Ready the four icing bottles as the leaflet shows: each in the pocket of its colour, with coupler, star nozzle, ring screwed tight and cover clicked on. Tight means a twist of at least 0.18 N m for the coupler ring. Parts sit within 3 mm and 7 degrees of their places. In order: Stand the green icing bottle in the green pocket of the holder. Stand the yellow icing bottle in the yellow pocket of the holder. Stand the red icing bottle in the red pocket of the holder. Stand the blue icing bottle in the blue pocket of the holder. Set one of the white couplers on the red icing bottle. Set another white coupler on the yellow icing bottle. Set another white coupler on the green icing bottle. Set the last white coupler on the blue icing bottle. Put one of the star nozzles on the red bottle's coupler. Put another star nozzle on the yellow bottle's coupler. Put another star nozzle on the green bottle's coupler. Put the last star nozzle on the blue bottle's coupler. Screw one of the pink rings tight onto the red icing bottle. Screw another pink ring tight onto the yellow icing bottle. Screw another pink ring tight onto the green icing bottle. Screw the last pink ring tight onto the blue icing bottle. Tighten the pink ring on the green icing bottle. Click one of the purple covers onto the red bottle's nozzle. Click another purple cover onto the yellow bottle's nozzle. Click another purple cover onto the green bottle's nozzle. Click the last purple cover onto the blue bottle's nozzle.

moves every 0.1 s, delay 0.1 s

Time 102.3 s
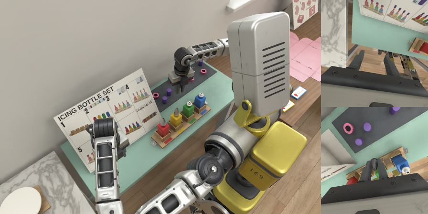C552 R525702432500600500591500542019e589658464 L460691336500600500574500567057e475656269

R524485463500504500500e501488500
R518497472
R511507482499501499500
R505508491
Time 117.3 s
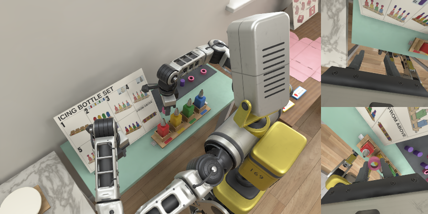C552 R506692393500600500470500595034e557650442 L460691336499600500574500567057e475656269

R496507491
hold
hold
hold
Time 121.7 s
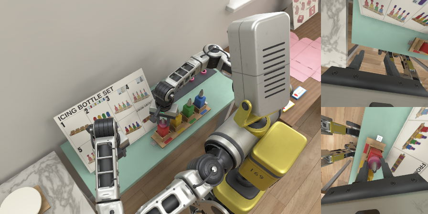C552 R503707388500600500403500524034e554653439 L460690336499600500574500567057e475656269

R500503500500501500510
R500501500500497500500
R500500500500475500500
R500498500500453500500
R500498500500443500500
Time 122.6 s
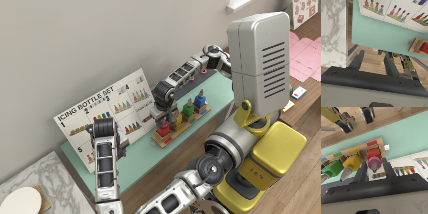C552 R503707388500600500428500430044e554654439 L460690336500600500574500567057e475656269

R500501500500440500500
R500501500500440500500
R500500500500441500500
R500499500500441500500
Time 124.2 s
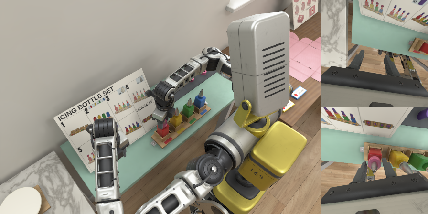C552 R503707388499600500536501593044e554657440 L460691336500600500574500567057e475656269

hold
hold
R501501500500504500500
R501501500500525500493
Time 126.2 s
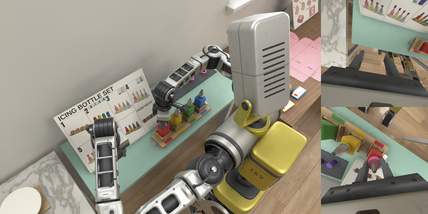C552 R503707388500600500481500402034e555654440 L460691336500600500574500567057e475656269

R500501500500560500500
R500501500500560500500
R500501500500561500500
R500501500500561500500
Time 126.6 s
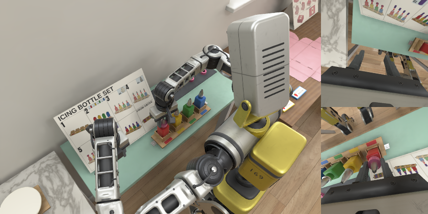C552 R503707388500600500412500453034e554654439 L460690336500600500574500567057e475656269

R500501500500556500500
R500501500500535500500
R500501500500513500500
hold
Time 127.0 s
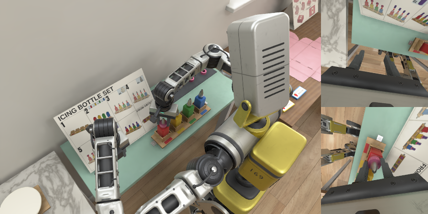C552 R503707388500600500403500526034e555652439 L460691336500600500574500567057e475656269

hold
R500501500500499500510
hold
hold
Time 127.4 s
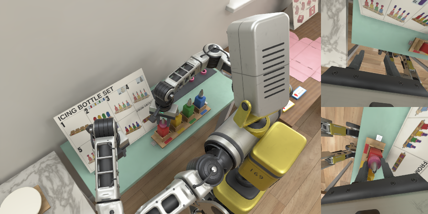C552 R504708388500600500404500528044e554652439 L460691336500600500574500567057e475656269

hold
R500500500500496501500
R500501500500475500500
R500501500500453500500
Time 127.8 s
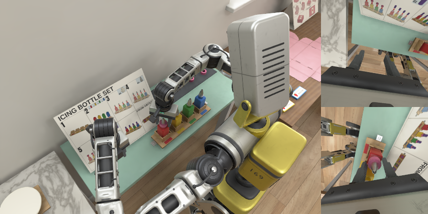C552 R503708388500600500403500526044e555653439 L460691336500600500574500567057e475656269

R500501500500442500500
R500500500500440500500
R500500500500440500500
R500500500500440500500
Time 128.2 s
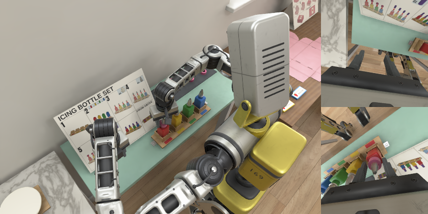C552 R504708388500600500413500450044e555654440 L460691336500600500574500567057e475656269

R500500500500440500500
R500500500500440500500
R500500500500440500500
R500500500500440500500
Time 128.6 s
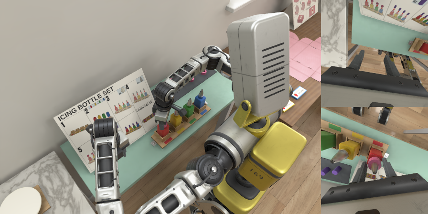C552 R504708388500600500485500401044e554655440 L460691336500600500574500567057e475656269

R500500500500440500500
R500500500500440500500
R500500500500440500500
R500500500500440500500
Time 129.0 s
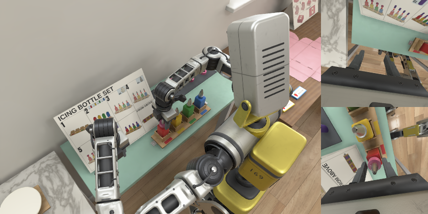C552 R504708388500600500568500427044e554656440 L460691336500600500574500567057e475656269

R500500500500440500500
R500500500500440500500
R500500500500440500500
R500500500500440500500
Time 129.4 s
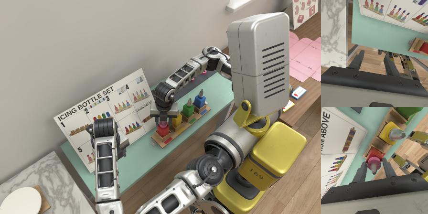C552 R504708388500600500600500507044e554656440 L460691336500600500574500567057e475656269

R500500500500440500500
R500500500500440500500
R500500500500440500500
R500501500500444500485
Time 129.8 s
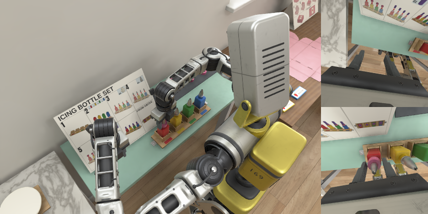C552 R504708388499600500557501582044e554657440 L460691336500600500574500567057e475656269

R500501500501464500500
hold
R500500500
R500500500500504499493
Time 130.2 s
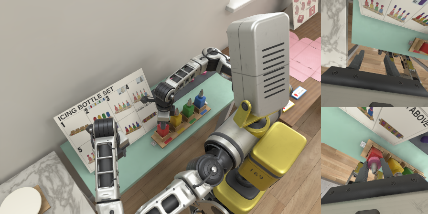C552 R504708388499600500506500600035e554657440 L460691336500600500574500567057e475656269

R500500500500525500500
R500500500500547500504
R500500500500558500500
R500500500500560500500
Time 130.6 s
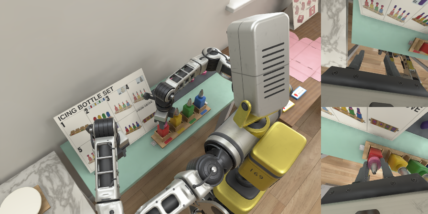C552 R503708388499600500541500591034e554657440 L460691336500600500574500567057e475656269

R500500500500560500500
R500500500500560500500
R500500500500560500500
R500500500500560500500
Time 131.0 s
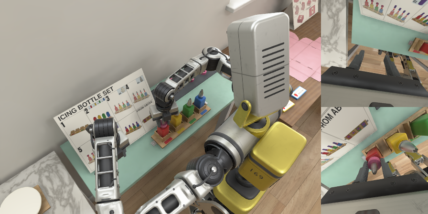C552 R503708388500600500597500526034e554656439 L460691336500600500574500567057e475656269

R500500500500561500500
R501500500500561500500
R501500500500560500500
R501500500500560500500e500501500
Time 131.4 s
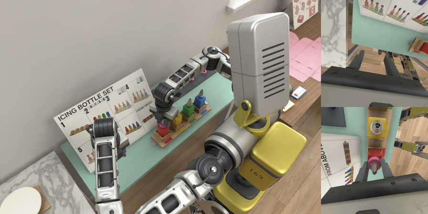C552 R503708388500600500580500440034e554656439 L460691336500600500574500567057e475656269

R500500500499560500500
R500501500499560500500
R500501500500560500500
R500501500500560500500
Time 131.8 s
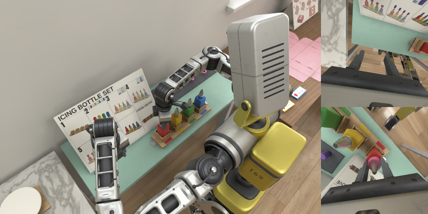C552 R503708388500600500503500400034e554656440 L460691336500600500574500567057e475656269

R500501500500560500500
R500501500500560500500
R500501500500560500500
R500501500500561500500
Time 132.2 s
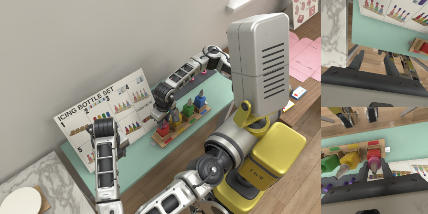C552 R503709388500600500424500435034e554654439 L460691336500600500574500567057e475656269

R500501500500561500500e501500501
R500501500500556500500
R500500500500535500500
R500500500500513500500
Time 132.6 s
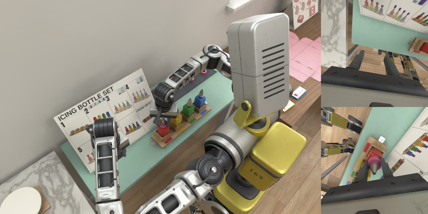C552 R503709388500600500401500517034e554654439 L460691336500600500574500567057e475657269

hold
hold
R500500500500500500510
R500501500
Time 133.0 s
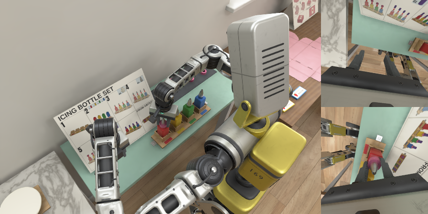C552 R503709388500600500404500528034e555654439 L460691336500600500574500567057e475657269

hold
hold
R500500500500496500500
R500500500500475500500
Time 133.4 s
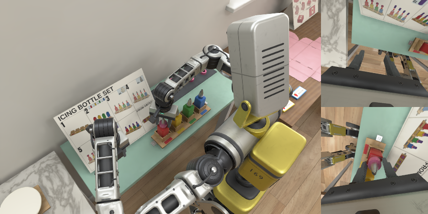C552 R503709388500600500404500528044e555654439 L460691336500600500574500567057e475657269

R500499500500454500500
R500499500500444500500
R500500500500441500500
R500500500500441501500
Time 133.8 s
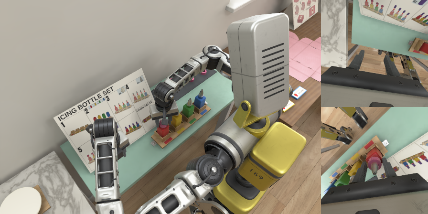C552 R504709388500600500408500462044e554654439 L460691336500600500574500567057e475657269

R500500499500441501500
R500500500500441500500
R500500500500442500500
R500500500500442500500
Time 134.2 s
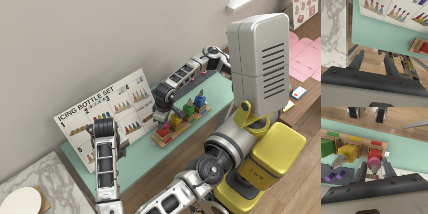C552 R503709388500600500471500404044e554655440 L460691336500600500574500567057e475657269

R500500500500441500500
R500500500500441500500
R500500500501441500500
R500500500501441500500
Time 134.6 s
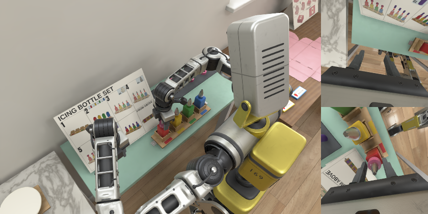C552 R503709388500600500555500416044e554656440 L460691336500600500574500567057e475657269

R500500500500442500500
R500500500499442500500
R500500500500441500500
R500500500500441500500
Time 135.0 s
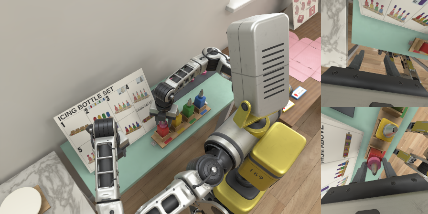C552 R504709388500600500599500488044e554657440 L460691336500600500574500567057e475657269

R500500499500441500500
R500500500500442500500
R500500500500442500500
R500500500500441500500
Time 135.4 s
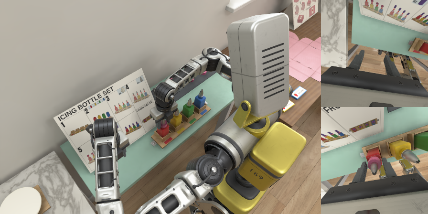C552 R503709388499600500573501568044e554657440 L460691336500600500574500567057e475657269

R500500500501445500485
R500500500501466500500
R500500500500488499500
R500501500500498499500
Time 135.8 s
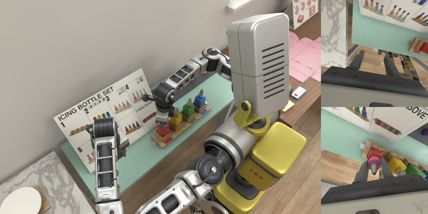C552 R503709388499600500518500598035e554658440 L460691336500600500574500567057e475657269

R501501500500500500493
hold
R500501500500500500504
hold
hold
